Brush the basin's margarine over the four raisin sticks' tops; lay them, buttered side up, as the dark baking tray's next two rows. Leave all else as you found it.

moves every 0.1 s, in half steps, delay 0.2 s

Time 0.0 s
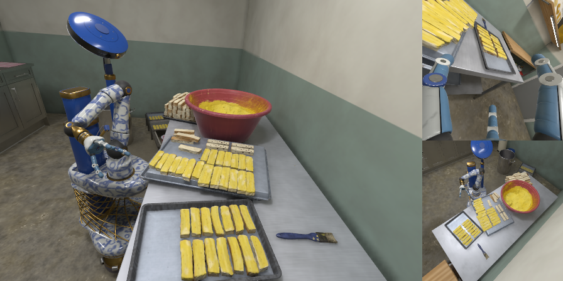C528 R403627433585527455460478411142t500418647i571541647m429541647e382580529

hold
R500498500
R500492500e500492500
R500482500e500482500
R500474500e500472500
R500468500e499466498
R500462500e500462500
R500454500e501460502
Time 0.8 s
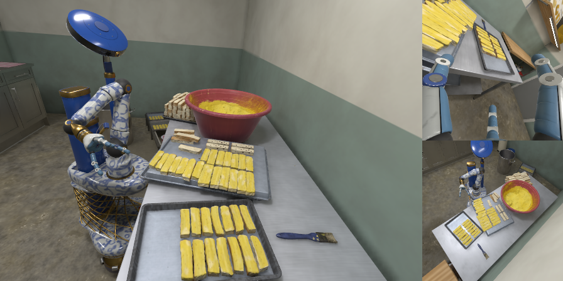C528 R403624433585527455460478411142t500418647i571541647m429541647e383576529

R500448500e501460504
R500452500e501460502
R500458500e500460500
R500460500e500460500
R500458500e500460500
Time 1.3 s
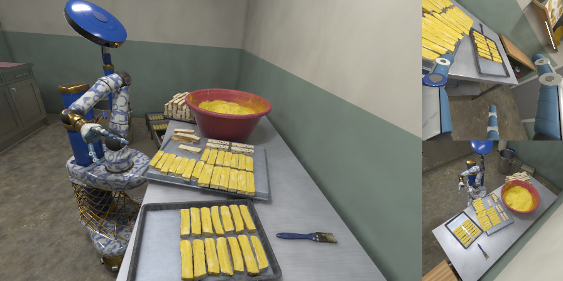C528 R403611433585527455460478411142t500418647i571541647m429541647e383566530

R500460500e499458498
R500460500e499458498
R500458500e500460500
R500458500e500460500
R500460500e499458498
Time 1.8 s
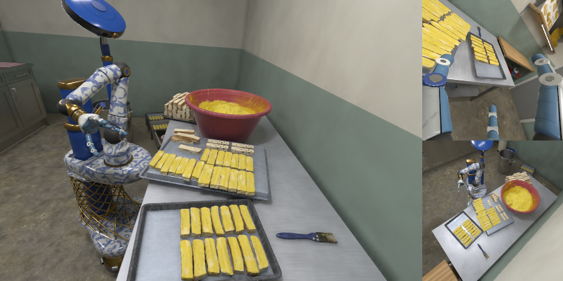C528 R403599433585527455460478411142t500418647i571541647m429541647e383552530

R502460499e500458500
R500458500e500458500
R500458500e500460500
R499458498e500460500
R500460500e500460500
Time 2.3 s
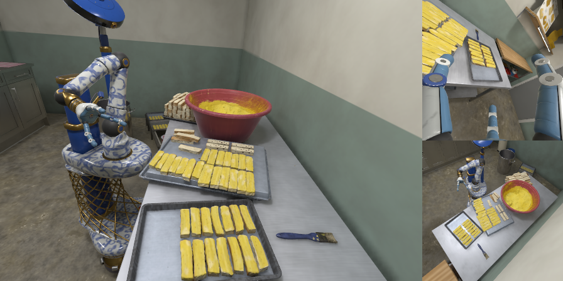C528 R403588433585527455460478411142t500418647i571541647m429541647e383541530

R500458500e498460501
R500460500e500460500
R500464500e499460498
R500462500e499460498
R500460500e500460500
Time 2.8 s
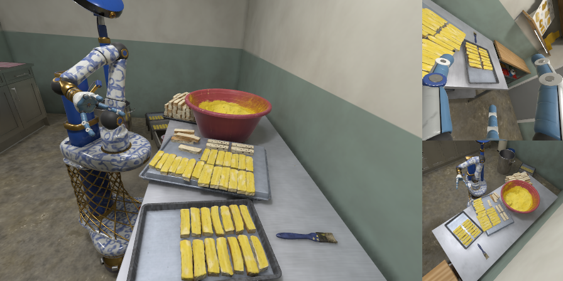C528 R403578433585527455460478411142t500418647i571541647m429541647e383532530

R500460500e500460500
R500458500e500460500
R500458500e500460500
R500460500e499458498
R502460499e499458498
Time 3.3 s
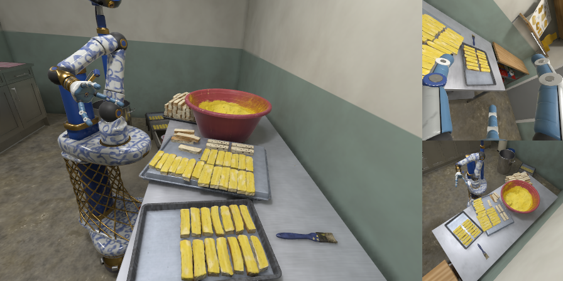C528 R403566433585527455460478411142t500418647i571541647m429541647e383519530

R500458500e500458500
R500462500e499458498
R500470500e498458494
R499478498e498466494
R500486500e499480498
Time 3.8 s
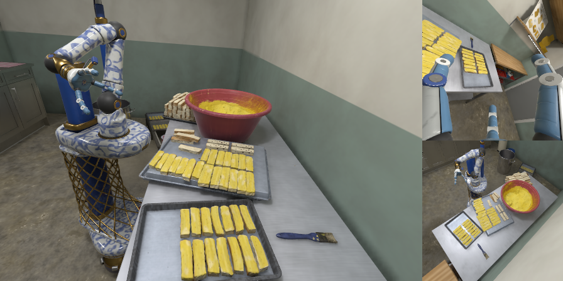C528 R403556433585527455460478411142t500418647i571541647m429541647e383510530

R500492500
hold
hold
hold
Rt500503500i498499500m502499500
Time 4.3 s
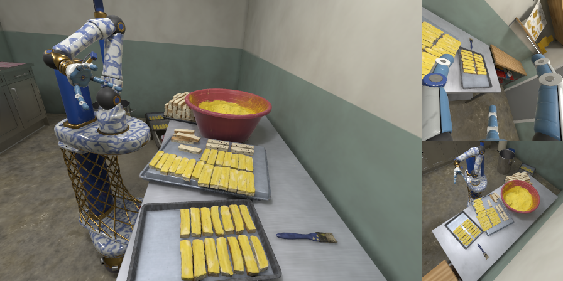C528 R403553433585527455460478411142t500418647i571541647m429541647e382505529

Rt500508500i493496500m507496500
R500498500t500512500i490494500m510494500
Rt500511500i491495500m509495500
Rt500508500i491495500m509495500
Rt500506500i491495500m509495500
Rt500504500i491495500m509495500
Rt500505500i491495500m509495500
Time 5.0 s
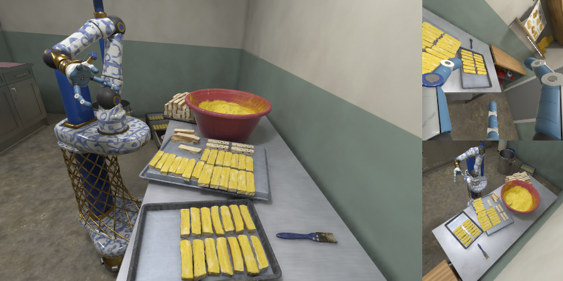C528 R403553433585527455460478411120t500432647i559534647m441534647e382505529

Rt500506500i491495500m509495500
Rt500508500i491494500m509494500
Rt500508500i490494500m510494500
Rt500508500i490494500m510494500
Rt500508500i490494500m510494500
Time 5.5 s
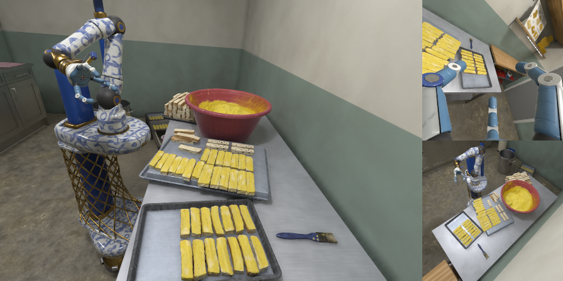C528 R403553433585527455460478411090t500443647i544525647m456525647e382505529

Rt500508500i489494500m511494500
Rt500509500i490495500m510495500
Rt500512499i495497499m505497499
Rt500512500i496498500m504498500
Rt500506500i498499500m502499500
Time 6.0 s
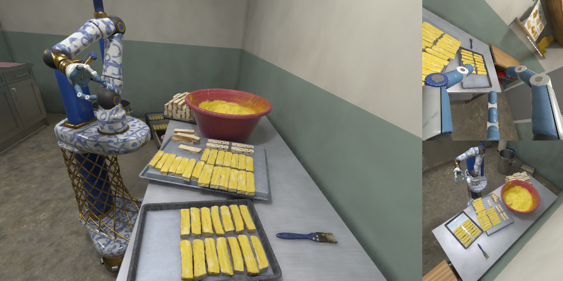C528 R403553433585527455460478411061t500454647i530518647m470518647e382505529

Rt500506498i489493496m511493496
Rt500502500i499500500m501500500
Rt500505499i495497498m505497498
Rt500513497i488493495m512493495
Rt500502500i504502501m496502501
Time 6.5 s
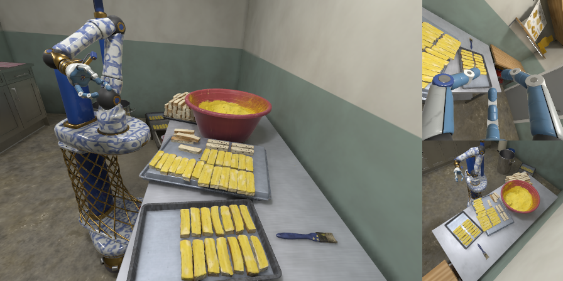C528 R403553433585527455460478411041t500467646i523513645m477513645e382505529

Rt500498501
hold
hold
B501496502
B503489505
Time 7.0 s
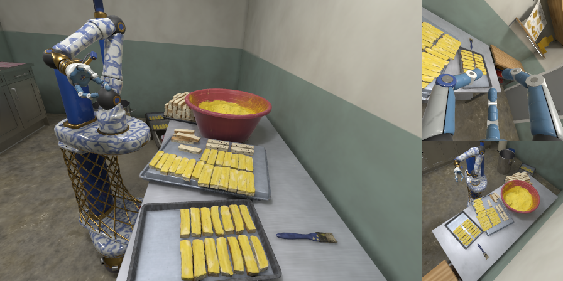C528 R403553433585527455460478411044t500469646i526515646m474515646e382505529

B506481508
B508474511
B510467515
B512460518
B515454521
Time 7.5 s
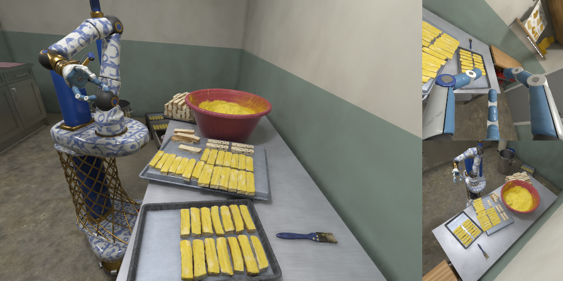C528 R405553424586527458463478410046t500469646i527515647m473515647e381505518

B517449523
B518444525
B519439527
B520437528
B521435530
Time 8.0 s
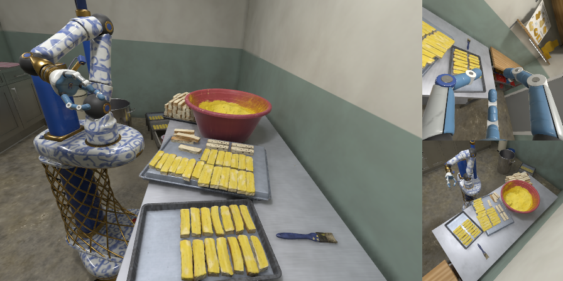C528 R411553400590527465471478407046t500469646i527515647m473515647e380505490

B522434530
B522433530
B521433530
B521435529
B520438528
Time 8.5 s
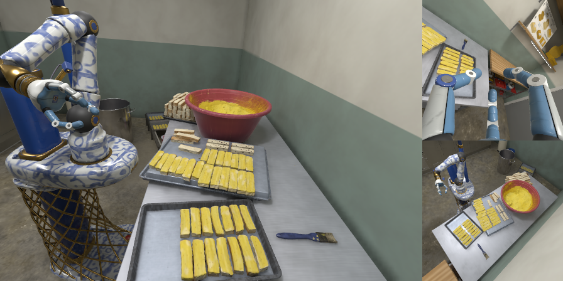C528 R423553368593527475481478404046t500469646i527515647m473515647e382505454

B518442526
B517446524
B516451522
B514457519
B511464516
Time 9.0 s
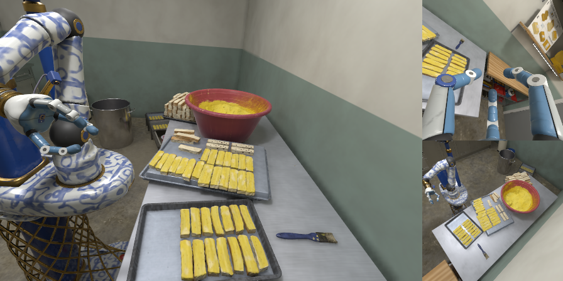C528 R435553344595527484490478403046t500469646i527515647m473515647e386505430

B509470514
B507477510
B504485506
B502494503
hold
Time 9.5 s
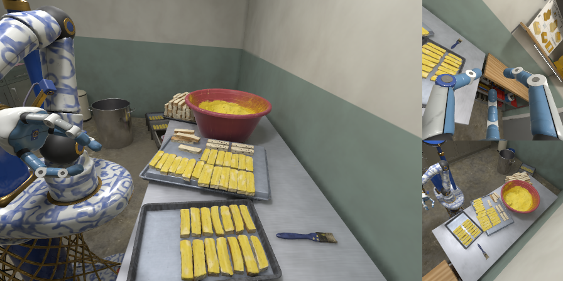C528 R445553328596527490496478403046t500469646i527515647m473515647e390505410

hold
hold
hold
hold
hold
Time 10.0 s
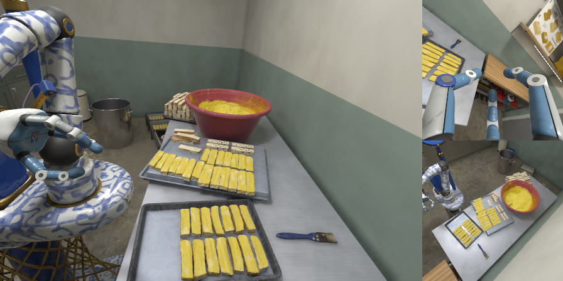C528 R445553328596527490496478403046t500469646i527515647m473515647e390505410

R501500497
R507502491503500501500
R518504479506500504500
R529506464508500505500
R545508454511500507500
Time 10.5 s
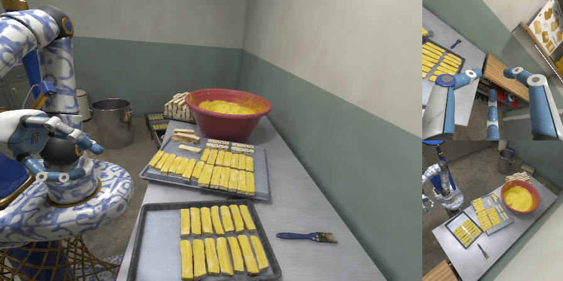C528 R446553327596528491496479402046t500469646i527515647m473515647e390505409

R561512446513502508500
R579516442516502509500
R602522440518502508500
R624526444519502506500
R648532455523502504500
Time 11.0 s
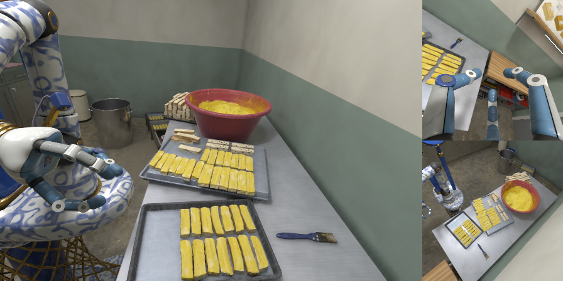C528 R463557314593536495498492400046t500469646i527515647m473515647e391502393

R670538470525504504500
R690546489529504502500
R703552514532506499500
R708556540538508499500
R709562567542510500500
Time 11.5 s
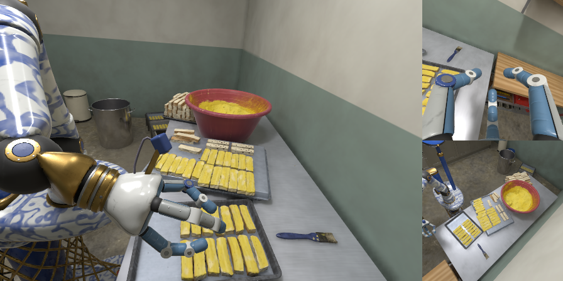C528 R513569306591540505497520402046t500469646i527515647m473515647e407507357

R703568590544514499500e612574440
R688576608549516501500e613584455
R667580620553518504500e613592472
R649588629554520508500e609598490
R624594630553522513500e602600506
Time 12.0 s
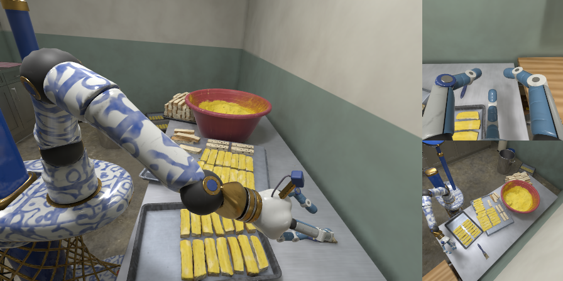C528 R565589331591539513486560421046t500469646i527515647m473515647e437528342

R601598627551522518500e592600518
R580598620550522520500e582598528
R561598610545522520500e570592534
R542594598539520520500
R528586583533518520500e545574537
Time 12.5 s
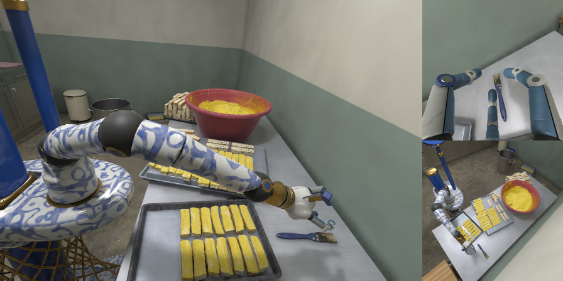C528 R590616364587547516462584461046t500469646i527515647m473515647e461554347

R517576570526516520500e535566532
R508562552521512516500e525548529
R503542537515508512500
R499524522506504506500
R500510506
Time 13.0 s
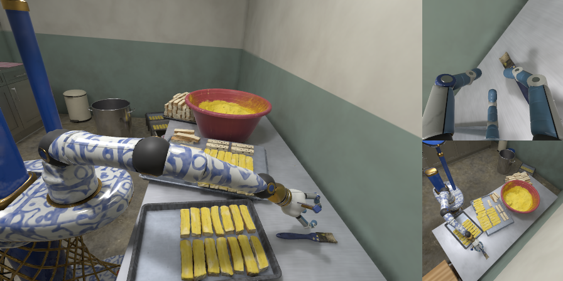C528 R594635381581557517445582487046t500469646i527515647m473515647e469570354

R501500502500500500500
hold
hold
R498508490500502500500
R500520481500506500500
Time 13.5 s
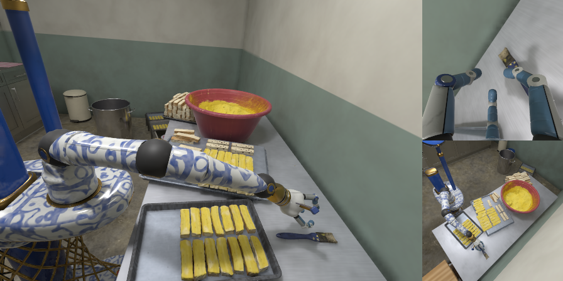C528 R594636382580557517444582488046t500469646i527515647m473515647e469571355

R499528475499508498500
R499534473499510498500e510482545
R497538475500510500500e515480577
R500532487500512500500e521486610
R504518501499516498500e517498605
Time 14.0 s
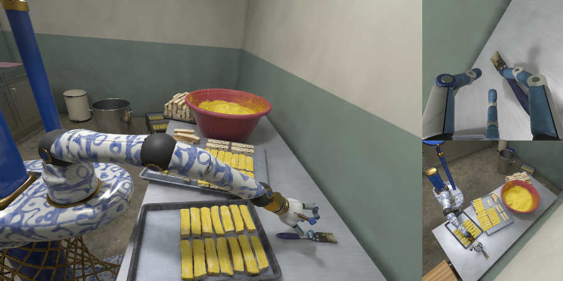C528 R593645376581557512443582492046t500469646i527515647m473515647e472568365

R506520517500516500500e511514588
R504530528501514502500e508526574
R503530526498510501500e505526554
R499526515
R499516504
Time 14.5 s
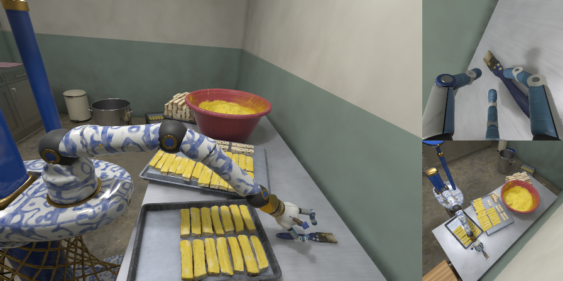C528 R594652380582557503443582499046t500469646i527515647m473515647e475571385

hold
hold
hold
R500502500
R497506499500502500500
R495508498
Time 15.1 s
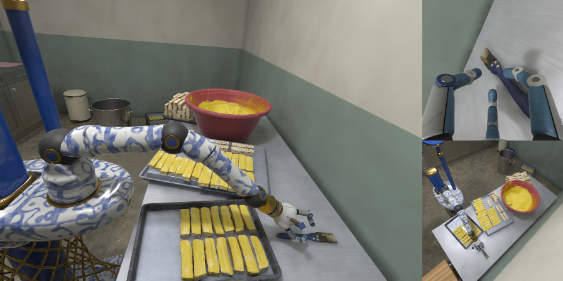C528 R594654380582557502443582498046t500469646i527515647m473515647e475573387

R495508498
R494508496502502499500
R497510497
R497512499
R500512500
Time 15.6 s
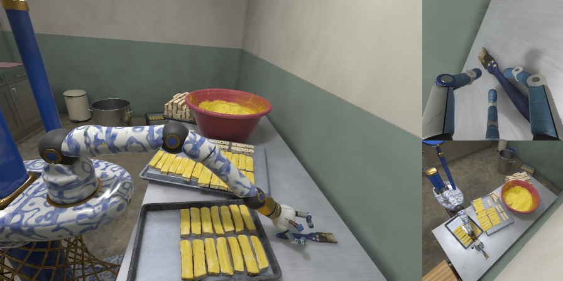C528 R593657380582557501443582500046t500469646i527515647m473515647e475574389

R500512500
R500510500
R500510500
R500510500
R500510500
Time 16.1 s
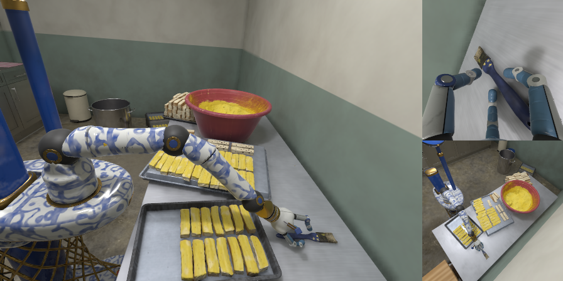C528 R593660380582557501443582500046t500469646i527515647m473515647e475577389

R500510500
R500498500m500501500
hold
hold
hold
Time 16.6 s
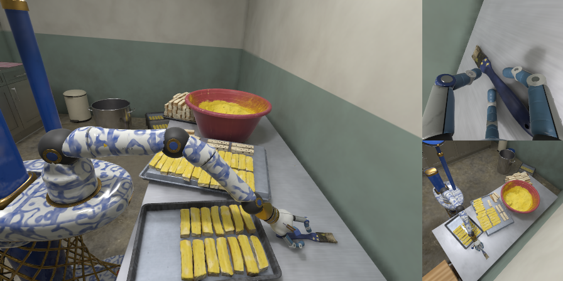C528 R593661380582557501443582500046t500469646i527515646m473515646e476578390

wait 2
R498502501t500503500i497499500m502499500
R496506499t500508500i492496500m507496500
R496506499t500511500i490495500m510495500
R496506499t500511500i489495500m510495500
R497504499t500511500i490495500m510495500
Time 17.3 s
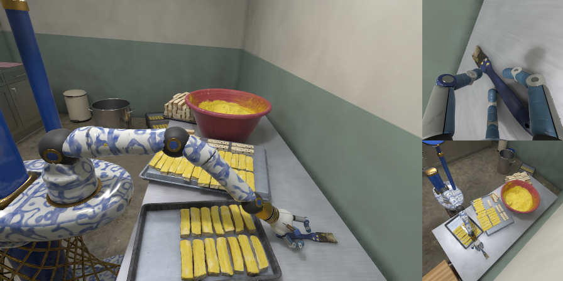C528 R592662380582557501443582500036t500474646i523512647m477512646e476578390

R497502499t500502499i496498498m504498498
Rt500504497i491496495m509496495
R500500500t500507495i486494491m514494491
Ri485493492m515493492
hold
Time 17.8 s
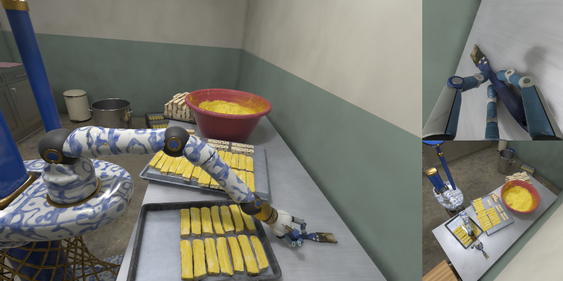C528 R592663379582557501443582500018t500485644i516507646m483507646e475578391

hold
hold
Rm514498494
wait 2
R499484503
R498464505
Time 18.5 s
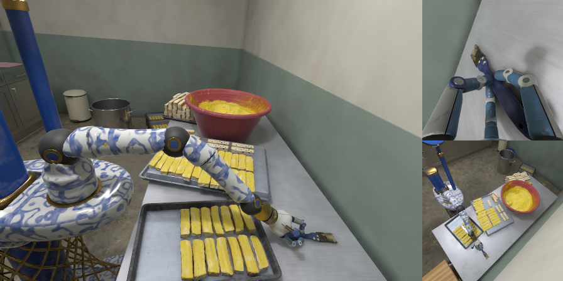C528 R592663379582557501443582500012t500491641i516503645m484504644e475578391

R492438513500498500500
R485418524500494500500
R478404540498492501500
R472400551499492503500
R466402559501490502500
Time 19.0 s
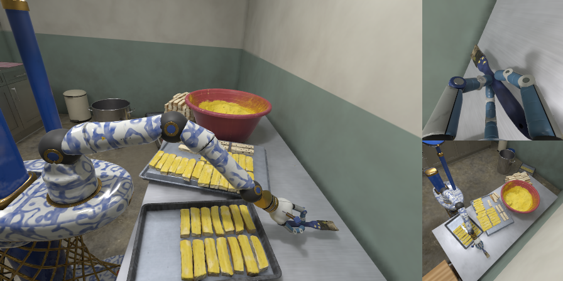C528 R589645385582557503443582498012t500491641i516503645m484504644e472561393

R463406562501488502500
R463408567501486502500
R459410568500484500500
R454412568500484500500
R452412568501484502500
